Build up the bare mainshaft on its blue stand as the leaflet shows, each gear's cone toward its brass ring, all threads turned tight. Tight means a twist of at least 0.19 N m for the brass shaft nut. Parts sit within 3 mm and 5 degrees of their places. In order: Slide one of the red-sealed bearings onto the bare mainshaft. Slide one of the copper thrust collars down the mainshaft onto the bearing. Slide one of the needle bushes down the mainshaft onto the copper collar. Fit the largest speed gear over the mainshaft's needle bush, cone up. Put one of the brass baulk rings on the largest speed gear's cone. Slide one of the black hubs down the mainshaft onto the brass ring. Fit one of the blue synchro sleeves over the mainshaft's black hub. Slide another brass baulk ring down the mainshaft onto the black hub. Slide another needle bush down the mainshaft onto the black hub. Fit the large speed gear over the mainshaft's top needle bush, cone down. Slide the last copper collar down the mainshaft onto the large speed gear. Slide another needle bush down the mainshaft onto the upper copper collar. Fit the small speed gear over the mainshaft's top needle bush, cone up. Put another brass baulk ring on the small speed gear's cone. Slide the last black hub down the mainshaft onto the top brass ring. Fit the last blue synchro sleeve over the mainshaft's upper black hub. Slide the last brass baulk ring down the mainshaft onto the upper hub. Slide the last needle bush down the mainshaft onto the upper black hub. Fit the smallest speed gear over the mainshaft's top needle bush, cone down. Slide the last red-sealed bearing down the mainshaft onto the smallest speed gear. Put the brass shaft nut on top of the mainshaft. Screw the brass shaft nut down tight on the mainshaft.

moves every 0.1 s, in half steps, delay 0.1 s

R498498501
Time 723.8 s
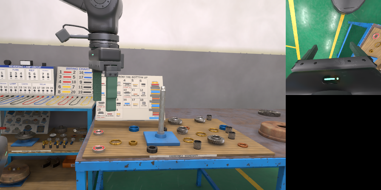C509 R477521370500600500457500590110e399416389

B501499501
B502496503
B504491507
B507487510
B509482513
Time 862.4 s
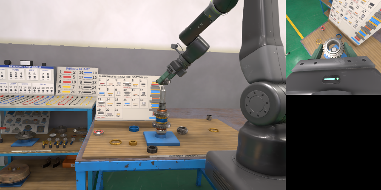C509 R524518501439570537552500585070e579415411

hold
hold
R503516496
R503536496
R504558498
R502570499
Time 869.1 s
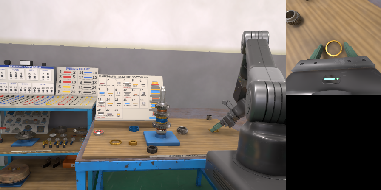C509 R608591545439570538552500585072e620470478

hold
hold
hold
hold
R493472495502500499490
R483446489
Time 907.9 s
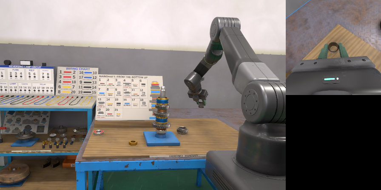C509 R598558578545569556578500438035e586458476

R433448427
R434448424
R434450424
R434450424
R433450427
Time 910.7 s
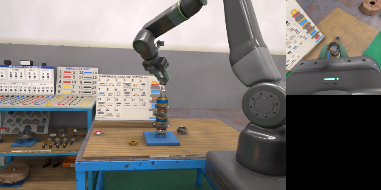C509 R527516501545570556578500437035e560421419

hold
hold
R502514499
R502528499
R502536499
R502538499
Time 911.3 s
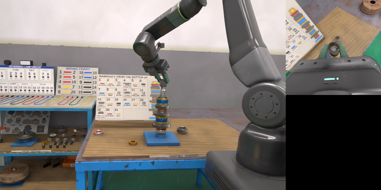C509 R527519501545569556578500437035e559421420

R504544498
R504546498
R501542497
R501532497
R501522497
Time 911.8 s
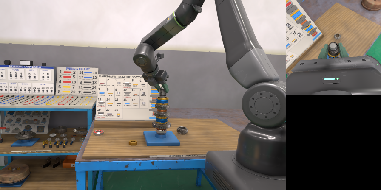C509 R527531501545569556578500437035e553425426

R504510498
R504502498
hold
hold
R502500499500502500514
hold
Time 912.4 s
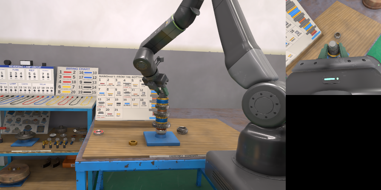C509 R527534501545569556578500437035e553426427

hold
hold
hold
hold
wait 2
R497470490
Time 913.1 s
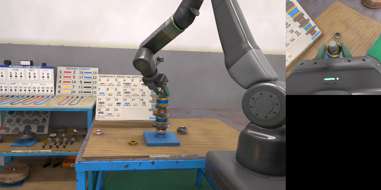C509 R527534501546569555577500437049e552426427

R494440485500500500526
R501412488
R513402500500504500500
R541418525501514502500
R564450552500524500500
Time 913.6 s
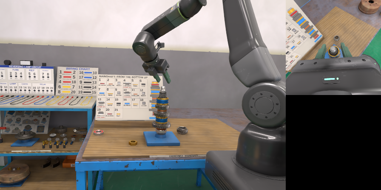C509 R530514502548570554575500433049e561420419

R575492571500532500500
R571524577502534499500
R566546576502536499500
R559558571502536499500
R550570564500538500500
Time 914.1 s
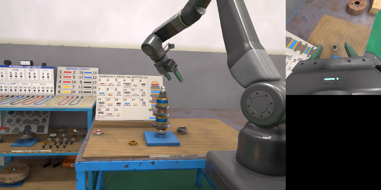C509 R547520521562570536550500414075e560428437

R545578558500538500500
R539586552502538499500
R533592544502538499500
R525600534500538500500
R521604523500536500500
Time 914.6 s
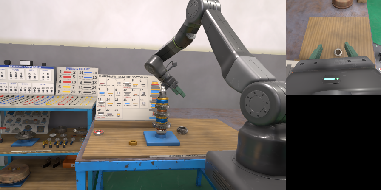C509 R556541534571569515520500402075e557444458

R515608506500534500500
R509606491502532499500
R504598478502530499500
R501588468501526502500
R499568464501516502500
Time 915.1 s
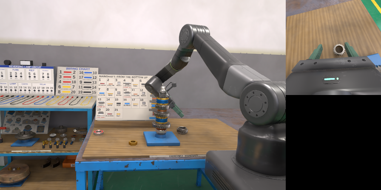C509 R559571532572569491488500401075e554469476

R499548469
R498526480500502500500
hold
hold
hold
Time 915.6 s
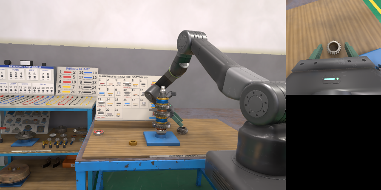C509 R558578528572569489484500401075e553472477

R510514497
R516530496
R516538496
R510536497
R505526497
R504516498
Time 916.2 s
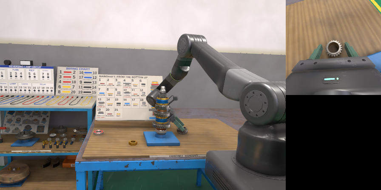C509 R561586527572569489484500401075e553477480

R502506499501500502500
hold
hold
R502498499500500500474
hold
hold
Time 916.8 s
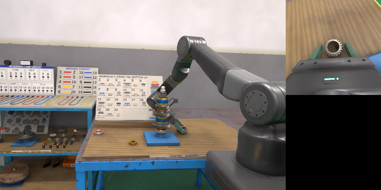C509 R561588528571569489484500401075e553478480

hold
hold
hold
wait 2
R498470505500492500500
R498438513500486500500
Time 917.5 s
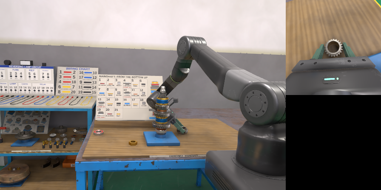C509 R561588528571569489485500401062e553478480

R493408517501476502500
R492396518500468500500
R488392516500464500500
R485398515500464500500
R483402511500462500500
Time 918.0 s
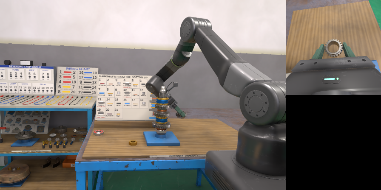C509 R558561533571570511515500401062e554456468

R481404506499462498500
R478408501499462498500
R475410495500464500500
R472412490502464499500
R470416482502464499500
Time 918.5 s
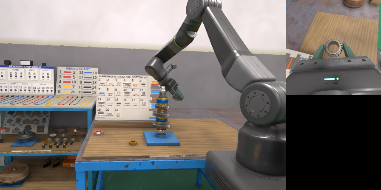C509 R552537533563569534548500412062e557439451

R468422470500462500500
R468426458500462500500
R475434441500464500500
R479446427500464500500
R478462414500462500500
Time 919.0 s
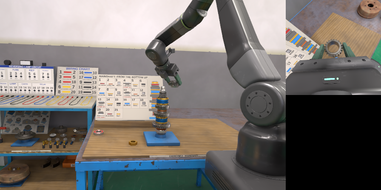C509 R544519521548569554575500434062e563423429

R472474411498464501500
R452486424498468501500
R437496443500472500500
R436502462500478500500
R450500475500486500500
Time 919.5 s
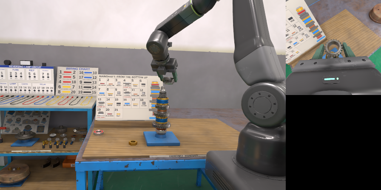C509 R530516503531569565590500457062e567417414

R473498487
hold
hold
hold
R504514498
R504530498
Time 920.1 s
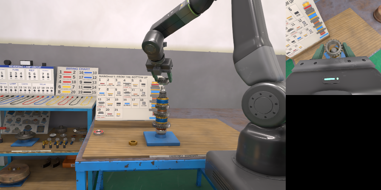C509 R527517502529569566591500459062e565418414

R502538499
R501534497
R501526497
R502518499
R504518498
